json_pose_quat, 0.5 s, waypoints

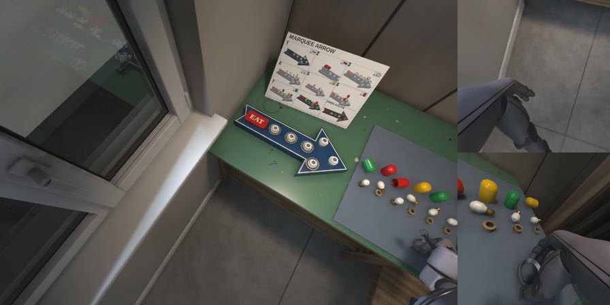R -15 -725 824, 0 0 -100, -5 -100 0, 50, tips 15 12 124, 23 77 126, 5 77 125, -11 40 65, -27 38 59. L -168 256 660, -79 -9 -61, -61 -3 79, 96, tips 15 12 123, 26 -105 124, 5 -106 125, -16 -106 122, -40 -102 103. Base. Camera 214 -15 1733, 35 -10 -93, -27 -96 0
{"right": {"position": [-0.015, -0.725, 0.824], "rotation": [0.000, 1.000, -0.027, -0.002], "gripper": 0.050, "thumb": [0.015, 0.012, 0.124], "index": [0.023, 0.077, 0.126], "middle": [0.005, 0.077, 0.125], "ring": [-0.011, 0.040, 0.065], "little": [-0.027, 0.038, 0.059]}, "left": {"position": [-0.168, 0.256, 0.660], "rotation": [0.337, 0.659, -0.608, -0.288], "gripper": 0.096, "thumb": [0.015, 0.012, 0.123], "index": [0.026, -0.105, 0.124], "middle": [0.005, -0.106, 0.125], "ring": [-0.016, -0.106, 0.122], "little": [-0.040, -0.102, 0.103]}, "base": [0.000, 0.000, 0.000]}

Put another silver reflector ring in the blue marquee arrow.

{"right": {"position": [0.001, -0.718, 0.846], "rotation": [0.002, 1.000, -0.006, -0.005], "gripper": 0.033, "thumb": [0.018, 0.042, 0.118], "index": [0.022, 0.064, 0.122], "middle": [0.005, 0.063, 0.121], "ring": [-0.011, 0.040, 0.060], "little": [-0.027, 0.038, 0.055]}, "left": {"rotation": [0.337, 0.658, -0.609, -0.289]}}
